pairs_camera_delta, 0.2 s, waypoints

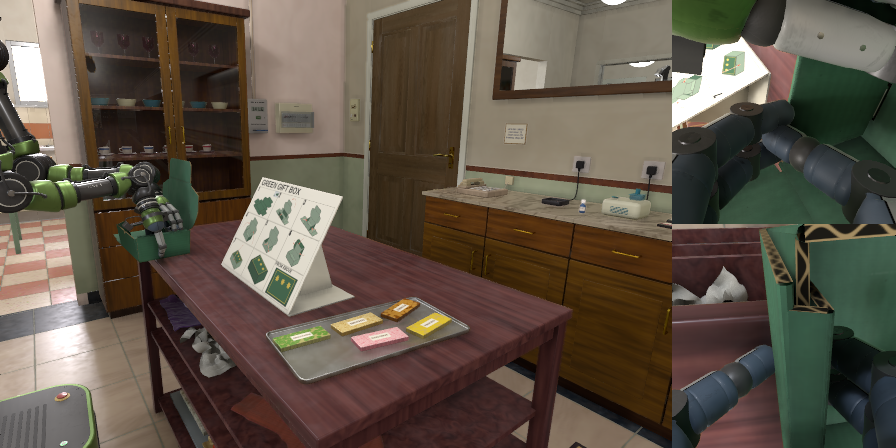R -570 92 1338, 3 91 41, -65 -30 70, 3, tips 0 -12 142, 12 9 144, -12 8 145. L -529 14 1370, 67 59 -45, -35 78 51, 0, tips 0 -3 140, 12 -3 147, -12 -3 146. Base. Camera 431, 1 -97 -24

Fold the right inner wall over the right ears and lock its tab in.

R: position x=+0 y=+1 z=+1 rotation rx=-2.4 ry=+0.9 rz=-1.5 grip=-3 thumb thumb_x=+0 thumb_y=+21 thumb_z=-12 index index_x=+0 index_y=-14 index_z=-6 middle middle_x=+0 middle_y=-16 middle_z=-7 | L: position x=-1 y=+13 z=+3 rotation rx=+0.1 ry=-0.1 rz=+0.2 thumb thumb_x=+0 thumb_y=-6 thumb_z=-4 index index_x=+0 index_y=+14 index_z=-7 middle middle_x=+0 middle_y=+11 middle_z=-6 | base forward=+0 left=+0 turn_left=+0.0
